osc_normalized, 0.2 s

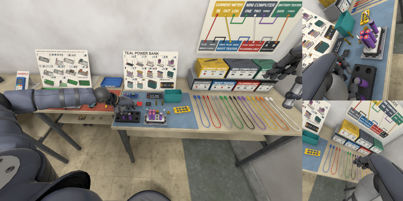R 444 -193 440, 0 0 -100, 100 0 0, 96, tips 15 -12 123, 21 106 124, 4 106 125, -13 107 122, -28 104 102. L 486 300 77, 0 0 -100, -87 50 0, 12, tips 17 -28 107, 18 -67 108, 7 -43 74, -10 -40 66, -21 -39 59. Base. Camera 126 28 620, 66 24 -71, 34 -94 0

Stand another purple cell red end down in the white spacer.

[0.000, 0.000, 0.000, 0.000, 0.000, 0.000, -1.00, 0.000, 0.000, 0.000, 0.000, 0.000, 0.000, 0.000, 0.000, 0.000, 0.000, 0.000, 0.000, 0.000, 0.000, 0.000, 0.002, 0.001, 0.020, 0.001, -0.002, -0.035, 0.74, 0.000, 0.000, 0.000, 0.000, 0.000, 0.000, 0.000, 0.000, 0.000, 0.000, 0.000, 0.000, 0.000, 0.000, 0.000, 0.000, 0.000, 0.000]
